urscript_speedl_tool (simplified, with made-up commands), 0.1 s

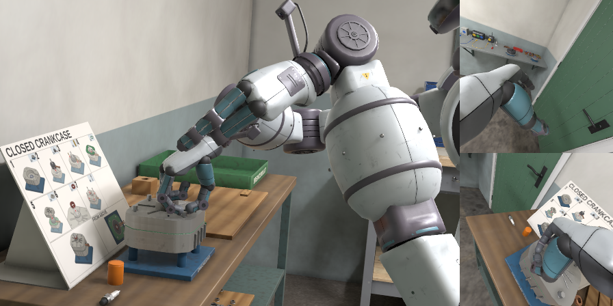R -71 394 1480, 1 100 -1, -94 0 -33, 0, tips 25 45 133, 27 70 136, 9 54 87. L -34 148 998, -78 61 14, 14 -4 99, 68, tips 21 2 153, 21 -118 155, 9 -54 93. Base. Camera 1380, 1 17 99, 100 -7 0

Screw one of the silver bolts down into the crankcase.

right: speedl(in_tool([0.005, -0.007, 0.000, 0.03, 0.07, 2.03]), a=5)
right: rq_move(255)
right: set_thumb([0.000, 0.000, 0.000])
right: set_index([0.000, 0.000, 0.000])
right: set_middle([0.000, 0.000, 0.000])
left: speedl(in_tool([0.000, 0.000, 0.000, 0.00, 0.00, 0.00]), a=5)
left: rq_move(110)
left: set_thumb([0.000, 0.000, 0.000])
left: set_index([0.000, 0.000, 0.000])
left: set_middle([0.000, 0.000, 0.000])
set_base([0.000, 0.000, 0.00])
